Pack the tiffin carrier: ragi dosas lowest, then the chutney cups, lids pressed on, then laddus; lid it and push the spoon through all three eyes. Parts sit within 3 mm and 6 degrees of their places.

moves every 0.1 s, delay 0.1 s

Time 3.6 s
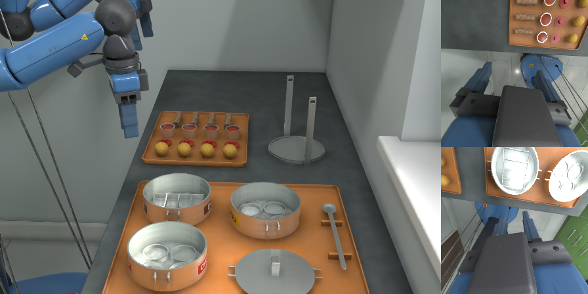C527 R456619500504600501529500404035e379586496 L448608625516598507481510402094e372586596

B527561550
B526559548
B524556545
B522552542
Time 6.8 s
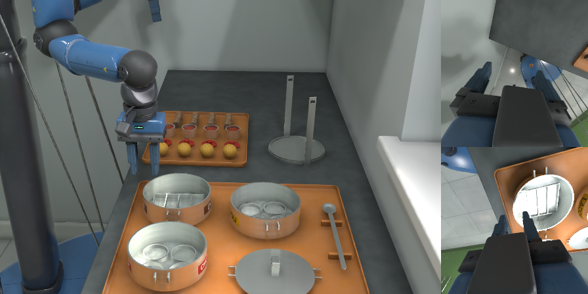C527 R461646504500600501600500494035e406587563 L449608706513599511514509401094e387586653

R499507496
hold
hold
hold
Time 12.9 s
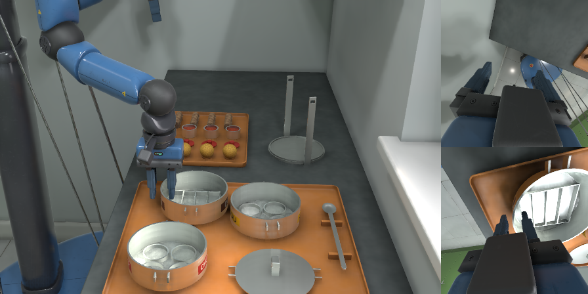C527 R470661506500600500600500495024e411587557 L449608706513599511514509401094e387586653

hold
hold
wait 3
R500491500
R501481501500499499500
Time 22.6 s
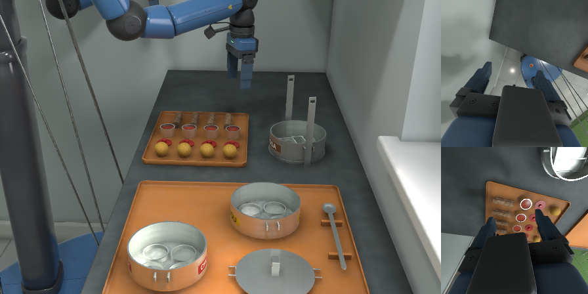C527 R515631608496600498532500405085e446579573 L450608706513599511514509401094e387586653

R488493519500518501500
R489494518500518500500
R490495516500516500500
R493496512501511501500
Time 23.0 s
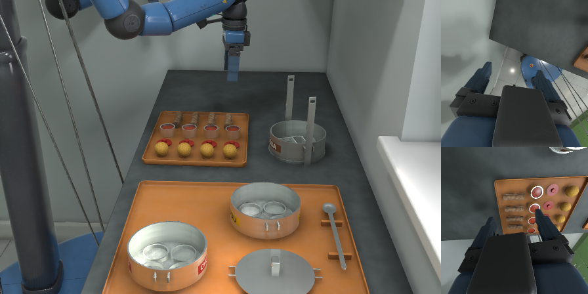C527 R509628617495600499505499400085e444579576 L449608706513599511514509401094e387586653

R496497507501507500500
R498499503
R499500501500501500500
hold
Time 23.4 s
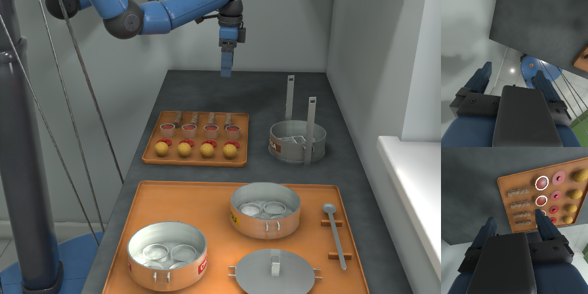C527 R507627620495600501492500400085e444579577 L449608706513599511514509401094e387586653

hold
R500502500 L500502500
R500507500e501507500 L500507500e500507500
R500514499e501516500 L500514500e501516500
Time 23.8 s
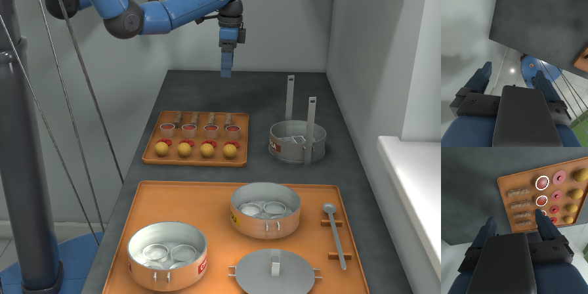C527 R507628621495600500492500400085e444579577 L450609706513598511514509401094e387586653

R500521499e500521500 L500521500e500521500
R500526500e500521500 L500526500e498520498
R500524500e500520500 L500524500e498520498
R500520500e500520500 L500520500e499520499
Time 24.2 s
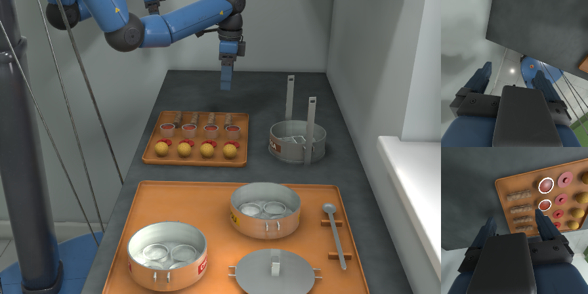C527 R507638620495600500492500400085e444587577 L450619706513599511514509401094e386594653

R500519500e501520500 L499519500e500520500
R500519500e501520500 L499519500e500520500
R500518500e500520500 L500518500e501520500
R500519500e500520500 L500519500e500520501
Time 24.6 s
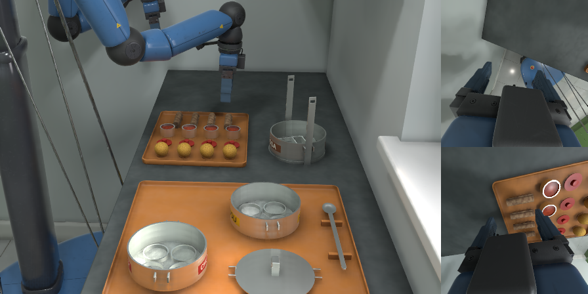C527 R507647620495600500492500400085e444596577 L449628706513599511514509401094e386603653

R499518500e500520500 L500518500e501520501
R499513500e501519501 L500513500e503520502
hold
hold
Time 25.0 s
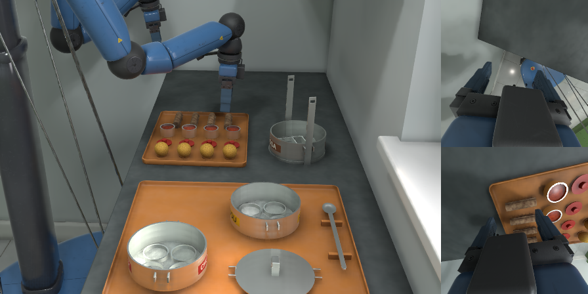C527 R507654620495600500492500400085e444605577 L449635706513599511514509401094e387612653

hold
hold
hold
hold
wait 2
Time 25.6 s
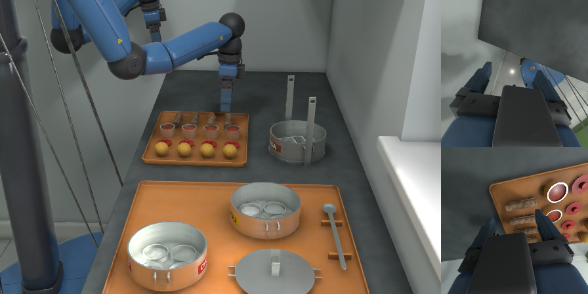C527 R507654621495600500492500400085e444605577 L450634706513599511514509401094e387612653

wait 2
R499503493
R498507487
R498517489 L500500499
R499525494
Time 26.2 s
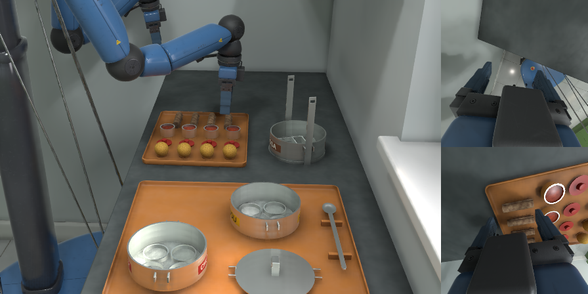C527 R507655618495600500492500400085e443606575 L449634706513599511514509401094e387612653

R500522497
R500514499
R500507500
hold
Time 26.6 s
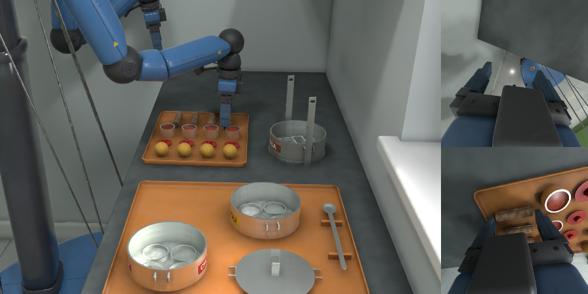C527 R507664616495600501492500400085e441607574 L450634706513598511514509401094e387612653

hold
R499499500500500500497
hold
hold
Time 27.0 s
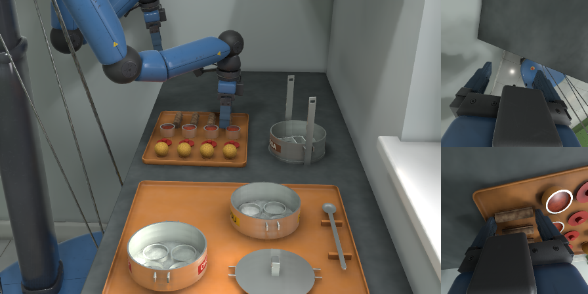C527 R506664616495600500492500400085e441607574 L449634706513598511514509401094e387612653

R500500500500500500496
hold
hold
R500500500500500500497
hold
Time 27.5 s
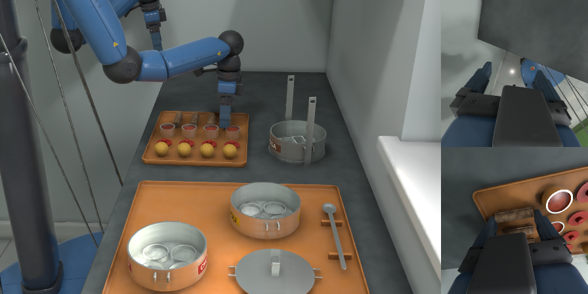C527 R506665616495600500492500400081e441607574 L450634706513599511514509401094e387612653

R500499500500500500497
hold
R500500500500500500497
hold
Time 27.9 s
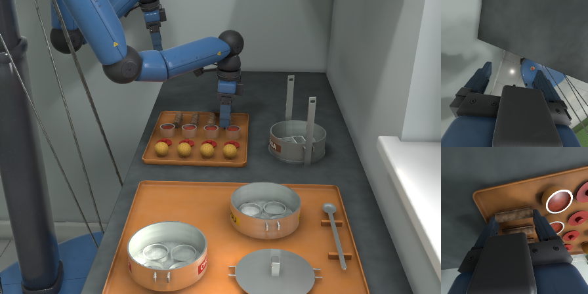C527 R506664616495600500492500400076e441607574 L450634706513599511514509401094e387612653

hold
R500500500500500500497
hold
hold
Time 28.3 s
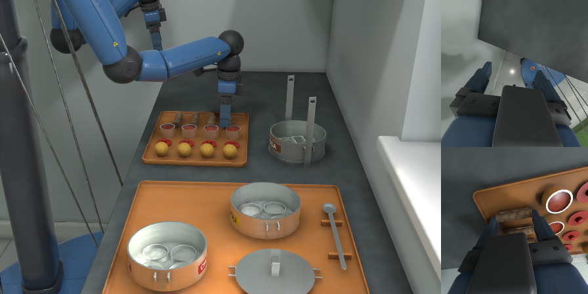C527 R506664616495600500492500400071e441607574 L450634706513599511514509401094e387612653

R500500500500500500497
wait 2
R500500500500500500497
hold
R500499500
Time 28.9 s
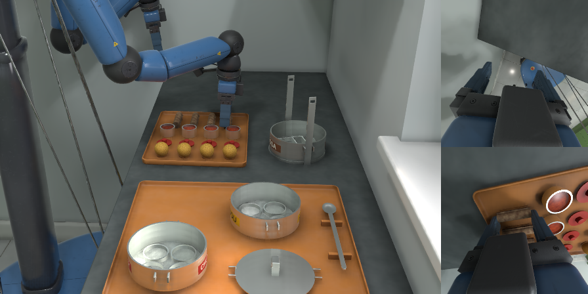C527 R506664616495600500492500400068e441607574 L449634706513599511514509401094e387612653

R500492500
R501483498500499500497
R504473492500498499496
R509467483500497498508
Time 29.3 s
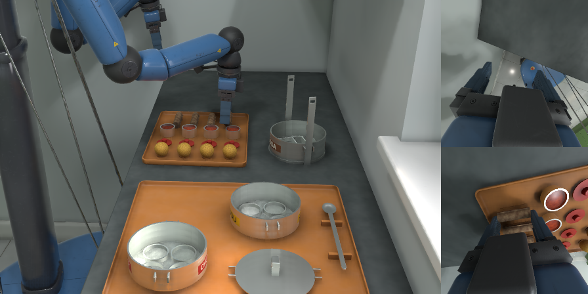C527 R507661616495600500493500400066e442607574 L450635706513599511514509401094e387612653

R516476471500496498508
R521489461500496498500
R524495456499496497500
R524496455499495497500
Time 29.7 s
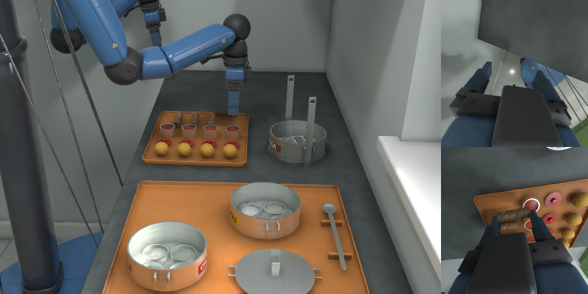C527 R513651604498600501498501400065e443607570 L449635706513599511514509401094e387612653

R524495456500495497500
R524495457500495496500
R525496458500495496500
R528496462500495497500
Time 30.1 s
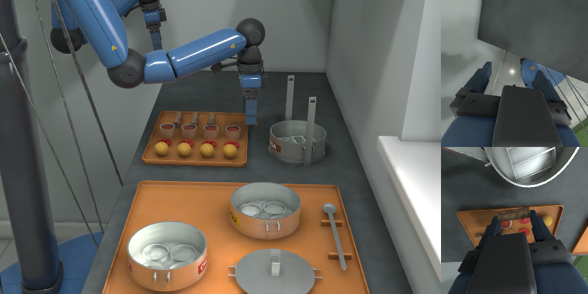C527 R524649584503600501506501400064e446607565 L450634706513599511514509401094e387612653

R537497476500495497500
R545498492499495497500
R549499504500495497500
R549499511500496497500
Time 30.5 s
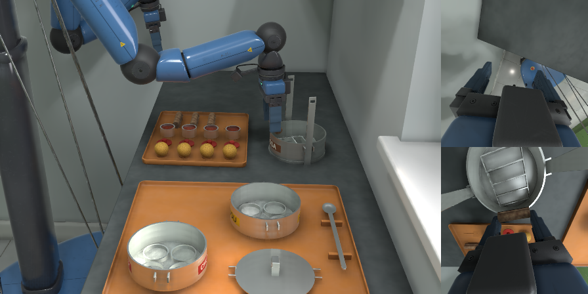C527 R537648573506600501513501401064e457601562 L449634705513598511514509401094e387612653

R545499512500496496500
R539499511501496497500
R526503508501498498500
R513506505500499498500
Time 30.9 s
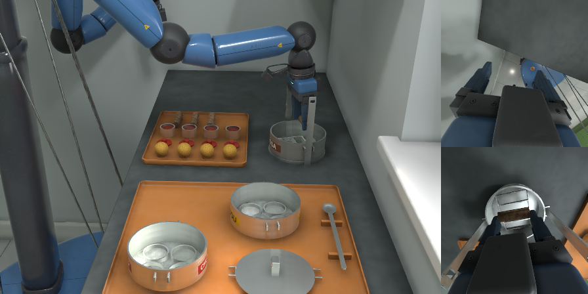C527 R559648577510599502520500402064e474589565 L450635706513599511514509401094e387612653

R505505503
hold
hold
hold
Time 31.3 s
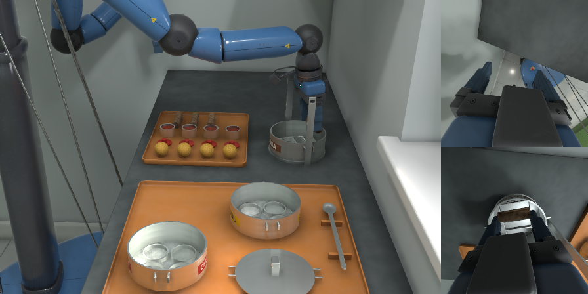C527 R563650578512599502521500402064e477586565 L450634706513599511514509401094e387612653

hold
R499507500
R499516500
R500522500
R500524500
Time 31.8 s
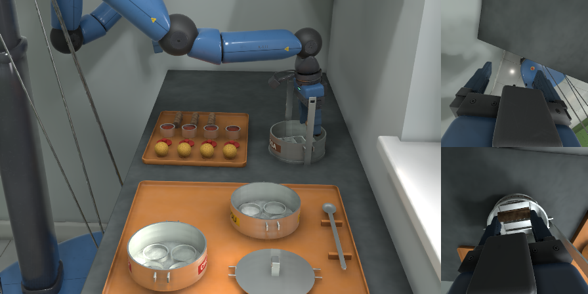C527 R563652578512599502521500402064e477586565 L450634706513599511514509401094e387612653

R500519500
R500512500500501500515
R499505500
R499501500
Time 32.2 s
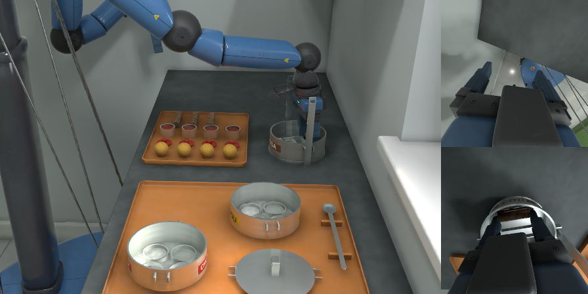C527 R563662578512599502521500402064e479584566 L450635706513599511514509401094e387612653

hold
hold
hold
hold
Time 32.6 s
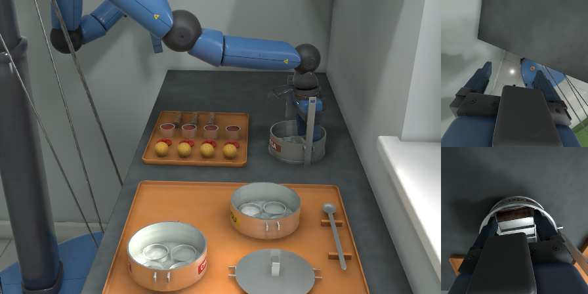C527 R562662578512599502520500402079e479584566 L449634706513599511514509401094e387612653

hold
R500491500
R500480500
R500466500
R496457499500501502506
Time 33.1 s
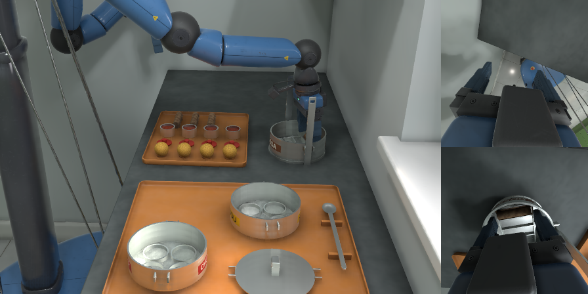C527 R563658578512599502520500402079e478585565 L450635706513599511514509401094e387612653

R481463495500503503500
R464478491500504504500
R452491490499504504500
R448498492499505504500
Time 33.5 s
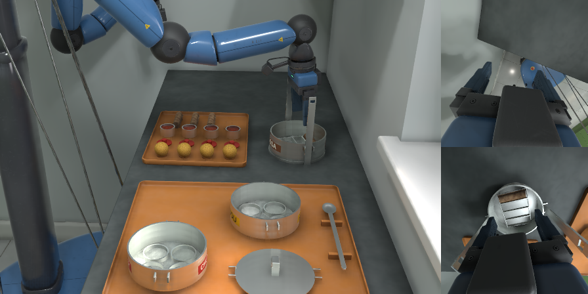C527 R555643576509600502517501401085e471592564 L450635706513599511514509401094e387612653

R447502502499505504500
R449504514500504504500
R452507523500504504500
R455508529499504504500
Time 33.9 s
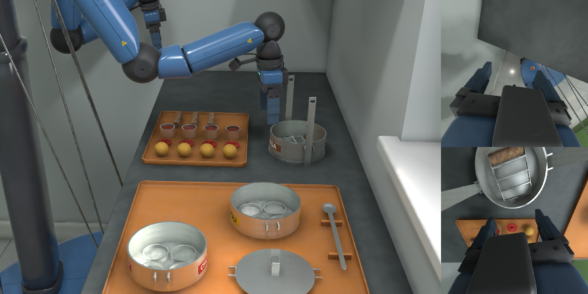C527 R532643577504600501510500401085e453603563 L449634705513598511514509401094e387612653

R455507531500504504500
R456506531500504503500
R456507531501504503500
R456507531501504503500
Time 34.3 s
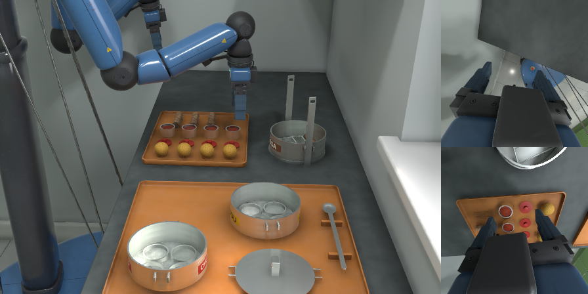C527 R513646590500600500504500400085e440609566 L450635706513599511514509401094e387612653

R456506530501504502500
R457506531502504502500
R456507531502504503500
R457507531501504504500
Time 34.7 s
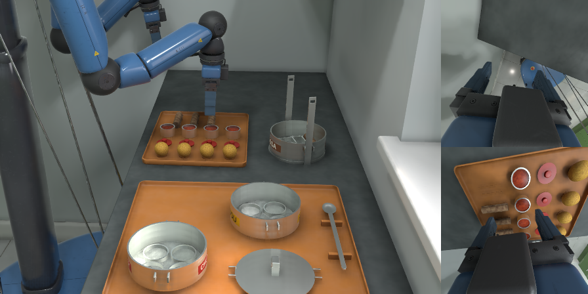C527 R493649604497600502497501400085e428612565 L450634706513599511514509401094e387612653

R459506529500503505500
R464507525500503505500
R476510516500502504500
R489511508499501503500
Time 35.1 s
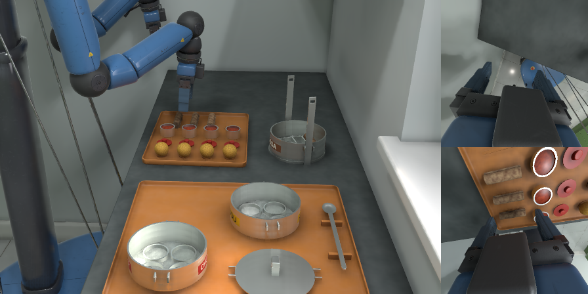C527 R476652617491600502492501400085e422613565 L449634706513599511514509401094e387612653

R496507503
hold
hold
hold
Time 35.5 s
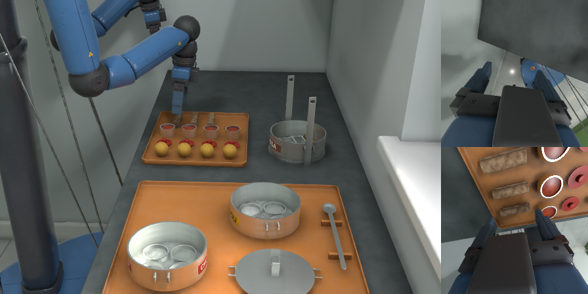C527 R473655619488599501491500400085e422613565 L450635706513599511514509401094e387612653

hold
R502504499500499501500
R503510498
R502517499500499500500
R501521500
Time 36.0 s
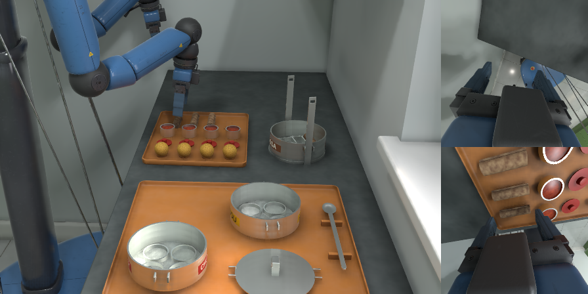C527 R473657618487599501492500400085e422613565 L449634706513599511514509401094e387612653

R500518500
R500511500
R500505499
hold
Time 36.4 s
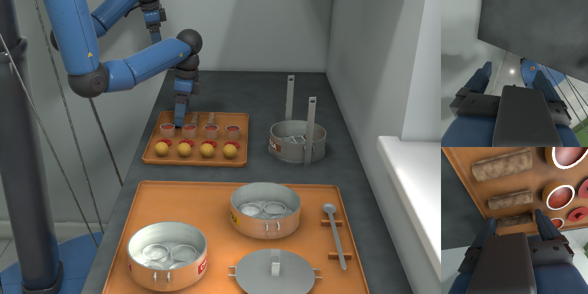C527 R473664618487599501493500400085e422613565 L450634706513599511514509401094e387612653

R500500500
R499500500500500500497
R499500500500500500496
hold
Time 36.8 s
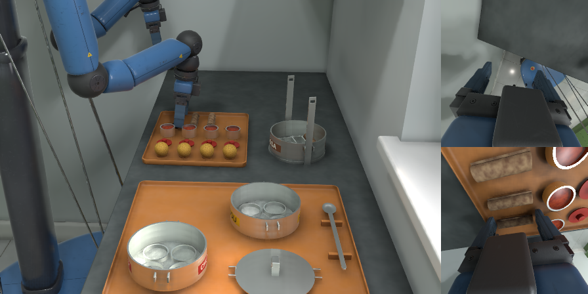C527 R473665618487599501493500400085e421613565 L450634706513599511514509401094e387612653

hold
R500499500500500500497
hold
R500500500500500500497
